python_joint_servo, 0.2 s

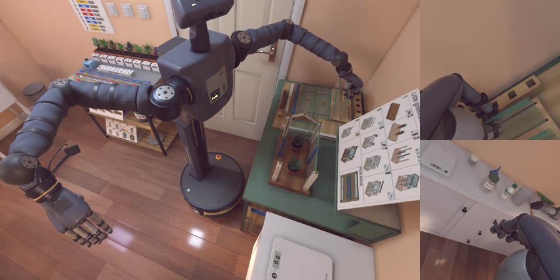R joints 75 144 -74 105 127 -65 -42, 161 -620 358, 0 0 -100, 100 0 0, 96, tips 15 -12 123, 21 106 124, 4 106 125, -13 107 122, -28 104 102. L joints 62 80 -79 77 77 -33 24, 556 589 143, 8 -5 -100, -95 -30 -7, 0, tips 15 -38 125, 24 -52 126, 6 -53 126, -10 -40 66, -21 -39 59. Torso joints 775. Base. Camera 555 -517 913, -44 44 -79, 77 63 -8
right.servo_j([1.317, 2.520, -1.286, 1.830, 2.218, -1.142, -0.730])
right.gripper.move(0.096)
right.move_thumb(0.015, -0.012, 0.123)
right.move_index(0.021, 0.106, 0.124)
right.move_middle(0.004, 0.106, 0.125)
right.move_ring(-0.013, 0.107, 0.122)
right.move_little(-0.028, 0.104, 0.102)
left.servo_j([1.084, 1.391, -1.383, 1.347, 1.343, -0.570, 0.414])
left.gripper.move(0.000)
left.move_thumb(0.015, -0.038, 0.125)
left.move_index(0.024, -0.052, 0.126)
left.move_middle(0.006, -0.053, 0.126)
left.move_ring(-0.010, -0.040, 0.066)
left.move_little(-0.021, -0.039, 0.059)
torso.move(0.775)
base.move(0.000, 0.000, 0.000)

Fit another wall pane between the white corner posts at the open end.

left.servo_j([1.104, 1.404, -1.366, 1.366, 1.344, -0.607, 0.411])
left.move_thumb(0.017, -0.057, 0.117)
left.move_index(0.022, -0.043, 0.122)
left.move_middle(0.005, -0.045, 0.121)
left.move_ring(-0.010, -0.040, 0.063)
left.move_little(-0.021, -0.039, 0.056)
